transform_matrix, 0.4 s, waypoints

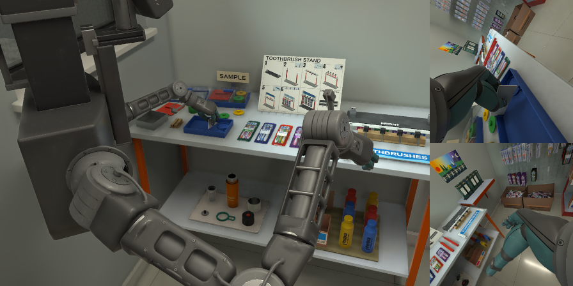R 606 -186 342, 18 74 -65, 86 -44 -27, 96, tips 15 -12 123, 21 106 124, 4 106 125, -13 107 122. L 533 639 47, 35 32 -88, -76 65 -7, 0, tips 15 -38 124, 24 -52 126, 6 -52 125, -10 -43 56. Base. Camera 59 -882 871, 26 82 -51, 94 -33 -6
right matrix: 0.485 0.856 0.179 0.606 0.505 -0.441 0.742 -0.186 0.714 -0.270 -0.646 0.342; gripper: 0.096; thumb: 0.015 -0.012 0.123; index: 0.021 0.106 0.124; middle: 0.004 0.106 0.125; ring: -0.013 0.107 0.122
left matrix: -0.550 -0.759 0.350 0.533 -0.693 0.648 0.317 0.639 -0.467 -0.068 -0.882 0.047; gripper: 0.000; thumb: 0.015 -0.038 0.124; index: 0.024 -0.052 0.126; middle: 0.006 -0.052 0.125; ring: -0.010 -0.043 0.056
base: 0.000 0.000 0.000

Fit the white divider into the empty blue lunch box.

right matrix: 0.485 0.856 0.179 0.606 0.505 -0.441 0.742 -0.185 0.714 -0.269 -0.646 0.341
left matrix: -0.556 -0.753 0.353 0.533 -0.688 0.655 0.314 0.641 -0.467 -0.068 -0.882 0.044; thumb: 0.018 -0.046 0.121; index: 0.023 -0.048 0.124; middle: 0.005 -0.049 0.123
